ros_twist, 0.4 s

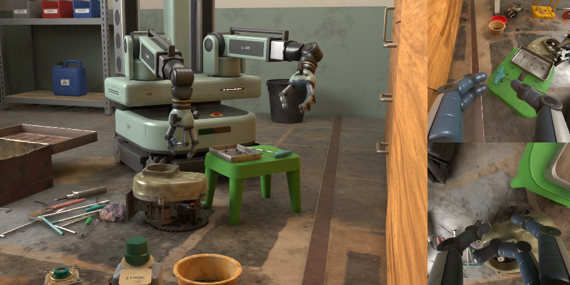R 478 -229 197, -5 -2 -100, 90 42 -5, 9, tips 0 -22 140, 12 29 147, -12 -22 98. L 609 122 341, 42 -60 -68, -82 -57 0, 40, tips 0 29 145, 12 -28 147, -12 -28 147. Camera 1989 -900 585, -87 45 -21, 46 89 0

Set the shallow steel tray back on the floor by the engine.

right_twist: {linear: {x: -0.023, y: 0.005, z: -0.166}, angular: {x: -0.32, y: -0.31, z: -0.21}}
right_gripper: {position: 0.009}
right_thumb: {thumb_x: 0.000, thumb_y: 0.000, thumb_z: 0.000}
right_index: {index_x: 0.000, index_y: 0.000, index_z: 0.000}
right_middle: {middle_x: 0.000, middle_y: 0.000, middle_z: 0.000}
left_twist: {linear: {x: 0.000, y: 0.000, z: 0.000}, angular: {x: 0.00, y: 0.00, z: 0.00}}
left_gripper: {position: 0.040}
left_thumb: {thumb_x: 0.000, thumb_y: 0.000, thumb_z: 0.000}
left_index: {index_x: 0.000, index_y: 0.000, index_z: 0.000}
left_middle: {middle_x: 0.000, middle_y: 0.000, middle_z: 0.000}
